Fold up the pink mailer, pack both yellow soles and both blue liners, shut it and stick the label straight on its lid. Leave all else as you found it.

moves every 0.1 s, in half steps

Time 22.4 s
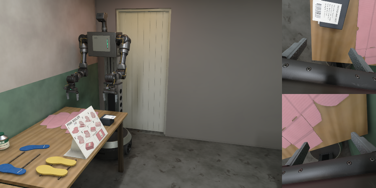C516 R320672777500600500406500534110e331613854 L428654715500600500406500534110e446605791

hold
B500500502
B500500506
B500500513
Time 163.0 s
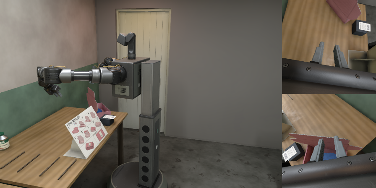C516 R375624762450568447427500568026e470576813 L336624652521574563595500468026e366563562

B493500514
B491500519
B488500523
R501500497 B486500527
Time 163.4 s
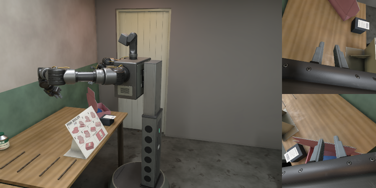C516 R373624753454568444423500564026e466576810 L341624641518574565596500473026e375563554

R501498497 B484500531
B483499536
L501500497 B480499539
R499500498500498500500 B478499542
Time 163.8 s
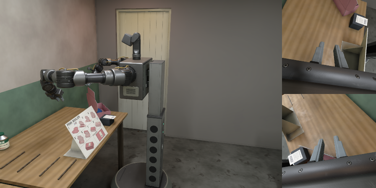C516 R370624737460568439417500555026e457576804 L351624622511574566599500484026e393563540

B476499545
B475499549
L502498499 B473499553
B471498557
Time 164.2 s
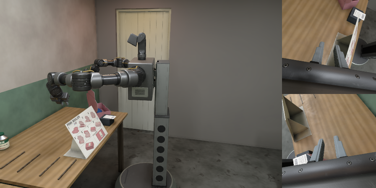C516 R370624715470568434409500542026e447576794 L368624598501574567600500498026e420563524

R502498499 B470498561
B469498561
R502498499 B467498563
B465498567
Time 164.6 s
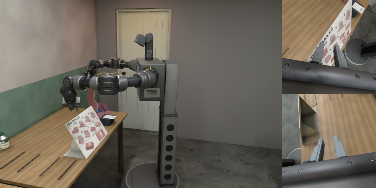C516 R374624686483568429403500524026e435576780 L394624572488574566599500517026e458563509

B463497571
B462497573
L503500498 B461497574
R500500500 B460497577
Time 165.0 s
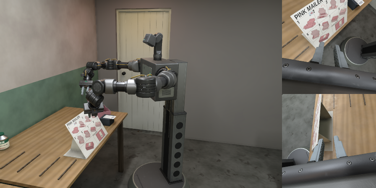C516 R386623655499568427400500502026e425576760 L430624548474574562592500538026e505563501

B459497580
B458497581
B457496583
L503498501 B457496585
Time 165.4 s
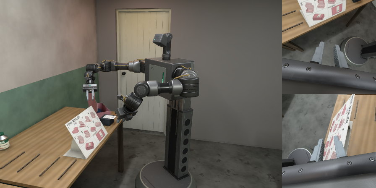C516 R403624629514568428402500481026e419576736 L469624533462574555582500557026e560563504

B456496585
B455496586
B455496587
B454496589
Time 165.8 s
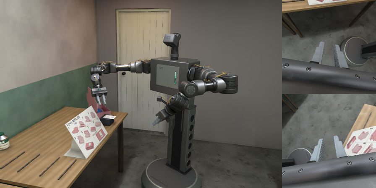C516 R432624602532568434410500456026e419576709 L520624526449574543565500576026e615563521

B454496588
B454495590
B454495590
B454495589
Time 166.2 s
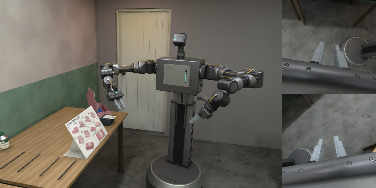C516 R472623581550568447427500432026e427576683 L579624535438574526539500592026e666563553

B454495587
B454495588
B454495587
B455495585
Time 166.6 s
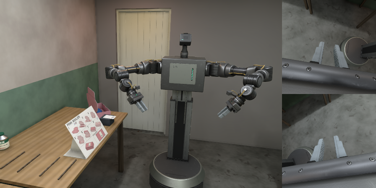C516 R512623573562568462448500415026e441576660 L627624557434574509514500599026e705563598

B455495584
B457496581
B457496580
B459496578
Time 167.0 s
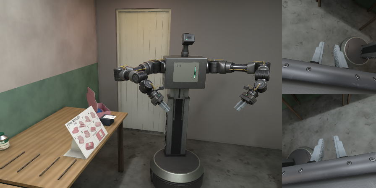C516 R550623576570568479471500404026e460576642 L666624590433574492488500599026e731563649

B459496578
B460496574
B460496572
B462497568
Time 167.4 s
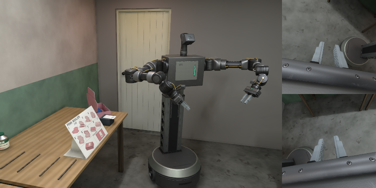C516 R585623587573568496495500400026e482576629 L694624628437574476465500594026e743563702

B464497565
B465497563
B465497562
B468498556
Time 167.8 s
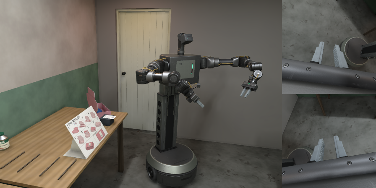C516 R611624603572568511515500401026e503576623 L710624666444574464446500584026e743563749

L497498499 B469498554
R497500499 B471498552
L498500497 B472499549
R497500499 B474499544
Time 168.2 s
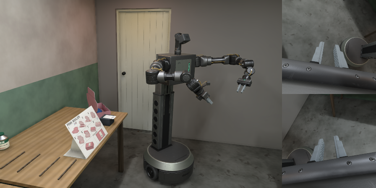C516 R630623620569568523531500405026e520576622 L716624698450574455433500574026e735563787

B475499542
B477499540
B479499536
L499500498 B481499534
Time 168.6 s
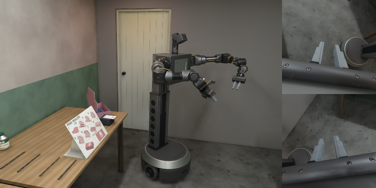C516 R641623634566568531542500409026e533576623 L718624721456574450425500566026e725563815

B483500530
B485500527
B488500524
R499500498 L499500498 B490500522
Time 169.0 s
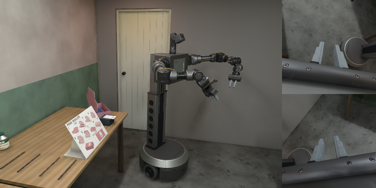C516 R648623645563568537550500414026e541576625 L717624739461574446419500559026e716563832

B491500519
R499500498 L501500497 B493500515
B495500511
B497500507
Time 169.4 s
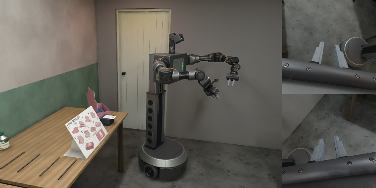C516 R650623650562568539553500415026e545576626 L716624746463574444417500556026e711563840

B498500503
B496500495
B490500485
B484500473
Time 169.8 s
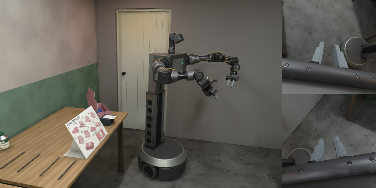C516 R648624650562569539552501415026e542576627 L715624745462574445418500557026e710563840

R491496501499502498500 L493496500 B478501462
B472501451
B467502443
R498500501 L497500499 B462503434
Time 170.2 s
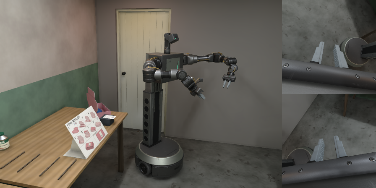C516 R618624648567568529539500408026e515576638 L698624733455574451427500568026e707563830

B458503427
R497498502 B454504423
L498496501 B451504420
R498498501 B448505416
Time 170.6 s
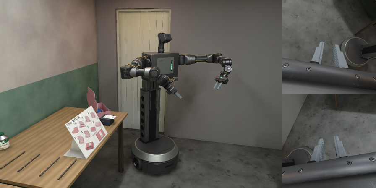C516 R579624651571568515521500402026e471576665 L673624719446574460441500581026e700563811

B448505416
L499500503 B447505414
B447505416
R501500502 B447505417
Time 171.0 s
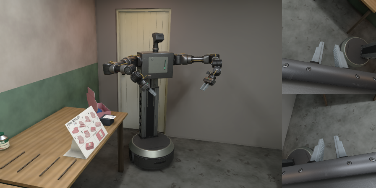C516 R530624667573568497496500400026e429576707 L638624710438574475463500593026e687563791

B448505419
B450505424
B454504430
B457504436
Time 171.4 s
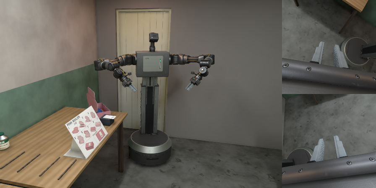C516 R485623696570568479471500404026e399576755 L600624710434574491487500599026e670563777

B462503442
R503500498 L504502500 B466503448
R503500498 B471503456
B476502465
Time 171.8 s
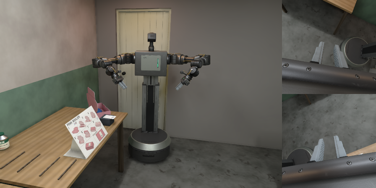C516 R462623719566568468457500410026e386576791 L578624715433574501503500600026e657563770

B482502476
R505500497 L505502497 B489502484
R505500497 L505502497 B495501492
R504502495 B500501493
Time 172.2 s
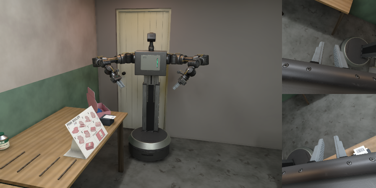C516 R458623725565568466453500411026e383576804 L574624717433574504506500600026e653563769

B504501486
L500500500 B507501473
R496502500 L496500500 B509501460
B511501450
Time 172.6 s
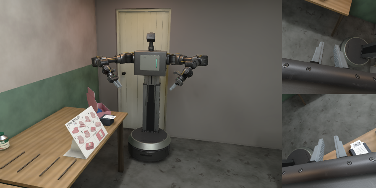C516 R448623728562568461447500415026e380576810 L563624711434574509513500599026e647564760

R494500502 L493498500 B514501443
B516500435
B518500426
R498500501 B519500419
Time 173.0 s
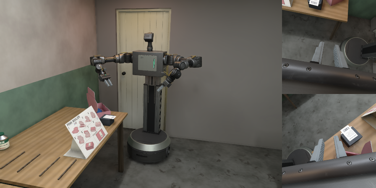C516 R423623737554568451433500426026e371576829 L534624701436574520531500595026e626563736

B520499414
R498500504 B521499409
R497500502 L497500502 B521499408
L498500501 B522499408
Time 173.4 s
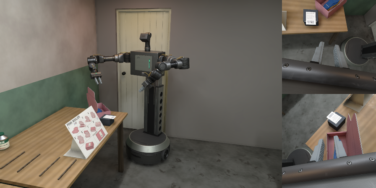C516 R394624758541568440418500443026e365576858 L493624696443574535552500585026e592563709

B522499408
B521499411
B519499416
B518499422
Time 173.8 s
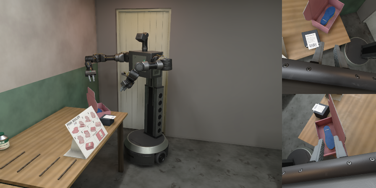C516 R373624780528568433408500461026e366576888 L458624700451574546568500573026e552563690

B517499432
R503498498 B515499440
L503500498 B512499450
L503500498 B509499461
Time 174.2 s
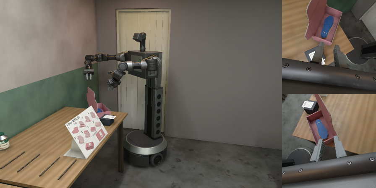C516 R359624803516568429402500478026e371576909 L428624709460574554580500560026e522563683

L504498500 B507500475
R504498500 B504500487
R504500495 L505500497
hold
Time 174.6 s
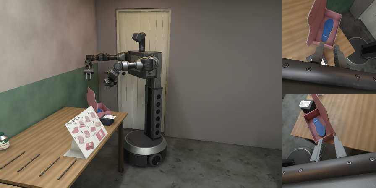C516 R357624808513568428402500482026e373576915 L422624712462574555582500557026e512563682

hold
hold
hold
hold
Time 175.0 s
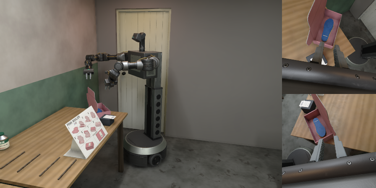C516 R357624807513568428402500482026e373576915 L423624711462574555582500557026e513564682

hold
R500504496500498500500 L498502497
R489528471500486500500 L473518479503502501500
R479556445499474498500 L446536461506506501500
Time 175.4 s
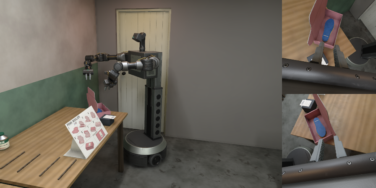C516 R357626804517568429403500476026e372577912 L421625709462574556583500556026e511564682

R473578432501468497500 L428550446507508503500
R476590440502470499500 L426556443507508503500
R488592458500476500500 L438562454505506504500
R498590478498484501500 L454568468505504504500
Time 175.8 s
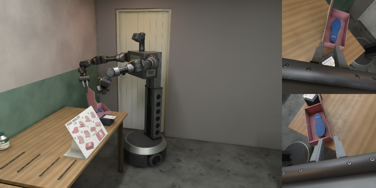C516 R353643793531568434409501458026e369582892 L407637699464570561585499552026e492568688

R502590489498488501500 L471578485504504502500
R503588493500490500500 L482584495504504502500
R502562496 L491588501
L495584503501502502500
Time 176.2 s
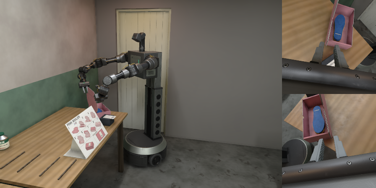C516 R353657792535568435412501453026e370589883 L404651698464568564587499550026e480579695

L499554503
L500522504
hold
R500500500500498500500 L500500500500500500500
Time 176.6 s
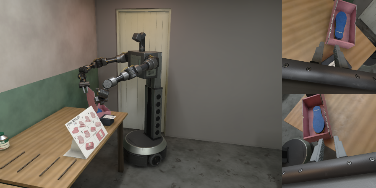C516 R353658792535568435412501453026e370589883 L404658699464568564587499549026e478584697

hold
hold
hold
R509516485 L492516517
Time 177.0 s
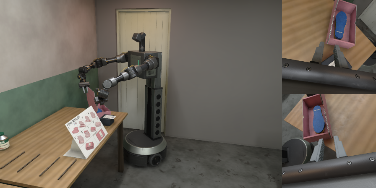C516 R353658792536568436412501452026e370589882 L404658698464568564587499549026e478584697

R516532469 L483532532
R522542460 L478542540
R517538463 L479538535
R519536467 L483536532
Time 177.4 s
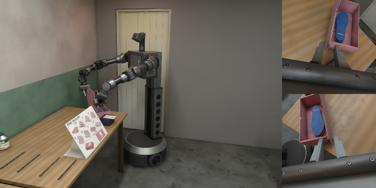C516 R357665785536568436412501452026e371594877 L400665705465568564587499549026e475588700

R517530470 L484530531
R513520480 L488520522
hold
hold
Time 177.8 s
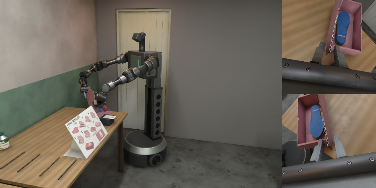C516 R359669782536568436412501452026e373597873 L398669709464568564587499549026e473592702

R500498500498500501474 L501498502500500500474
hold
hold
hold
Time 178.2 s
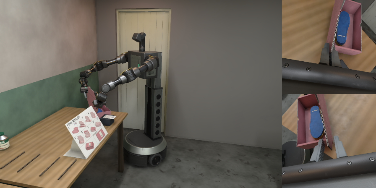C516 R359669782535567435412500452026e373597873 L398669709464568564587499549003e473592702

hold
hold
hold
hold
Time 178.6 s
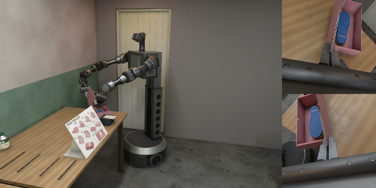C516 R359669782535567435412500452002e373597873 L398669709464568564587499549002e473592702

hold
L502500499
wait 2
R499502506499514506500 L499504506499488506500
R496502509496528509500e501520575 L495504510496474509500
R494502513493538512500e505530594 L494504516494464513500
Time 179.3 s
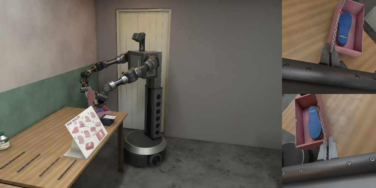C516 R358669782531568433410499457002e373599879 L398669709461568562585501553002e480592698

R493504512490540511500e511532588 L491506515497462514500
R492504510490540511500e515538576 L488506515498462515500e589542469
R494504509489540509500e519538564 L486506516501462516500e575542481
R494506509488540510500e521540555 L487508517502462518500e567544490
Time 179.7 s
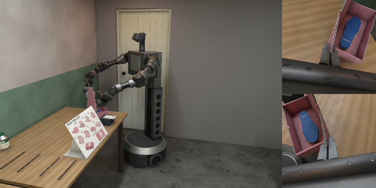C516 R357669784504565424402488485002e375605894 L396669712439565545567512574002e497600691

R495506508486540509500 L488508519502462518500
R494506506487540506500 L486508519504462517500
R492506505489538505500 L484508520504462514500
R489506502488540503500 L480508517506462513500
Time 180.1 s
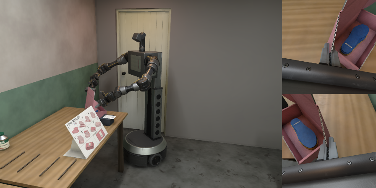C516 R356670786480558421402483512002e379613901 L393670715424559527545517588002e505608691

R488506500488540500500 L479508518506462510500
R488506500490540499500 L479508518506462510500
R487506499490540499500 L477508519508462509500
R487506499488538500500 L477508519508462509500
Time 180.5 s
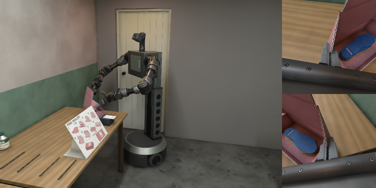C516 R354671786459552425409484539002e384621902 L389671719415553508519516597002e507616695

R486506497490538499500e520538480 L474508519509462511500
R486506497489538498500e521536473 L474508519508462509500
R487506494487540499500e522538464 L471506518508462509500
R487506494487540499500 L471506518509464511500
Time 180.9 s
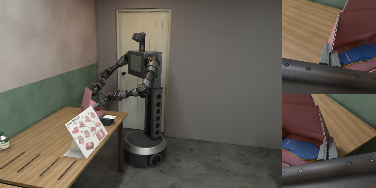C516 R351671786440547435423489562002e388628897 L385671722413548489493511599002e503625702

R486506492487540499500 L471508518509464511500
R484506494487538499500 L472506520509464511500e457540556
R484504494489538498500 L470506519509462511500e450534560
R481504493489538498500 L467506519509462511500
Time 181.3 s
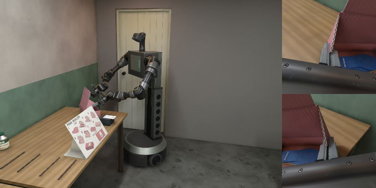C516 R349672785425542449442495581002e393635887 L379672725415543469468505595002e495633712

R483506492487536499500 L469508518509464511500
R488508493486530504500 L477510517505472516500
R495512496484522512500 L487514513498480520500
R502518499483512522500e528520454 L498520511491490527500
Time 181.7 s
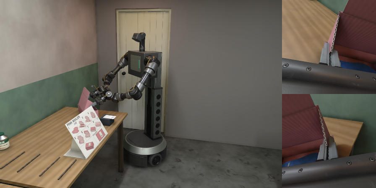C516 R346673784414535462460503592002e398639875 L375673728419536453449497586002e486638725

R508522502483504530500e536526463 L505526508485496533500
R510526505484500534500e545532467 L510528508482500535500
R512524504483500532500e551534465 L512526507484500534500
R508516502490500521500 L509518506490500521500
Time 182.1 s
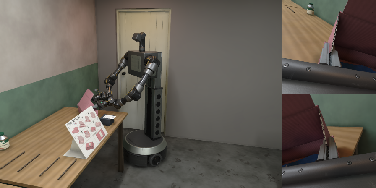C516 R348678785409510461461505592002e406644868 L376677729414510450449495586002e484644736

hold
R502502499 L501504502500500500500
hold
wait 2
R502502499500500500534
